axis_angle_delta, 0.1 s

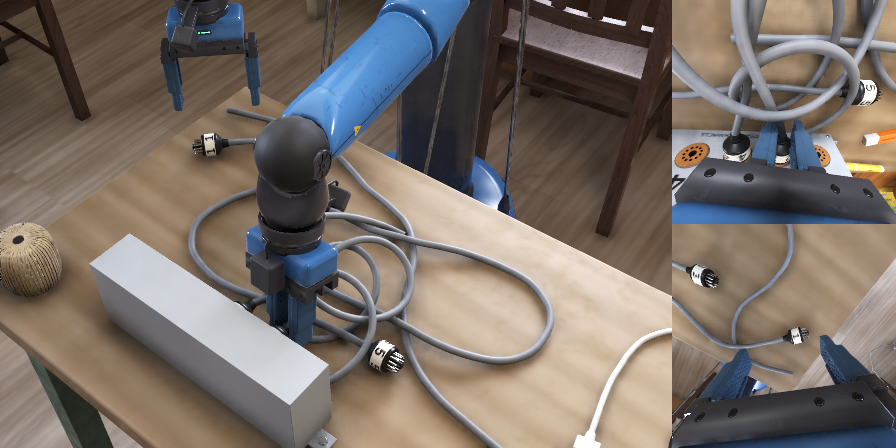R 446 -63 106, 8 7 -99, 59 -81 -1, 94. L 680 219 41, 22 7 -97, 17 98 11, 21. Camera 1128 595 804, -58 -40 -72, -54 84 -3

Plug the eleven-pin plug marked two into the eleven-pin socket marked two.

right position: 0.4 0.0 -0.2; rotation: 0.01 1.00 -0.04 0.3
left position: 0.8 -0.2 0.4; rotation: -0.86 -0.16 0.48 5.1; gripper: 3.6
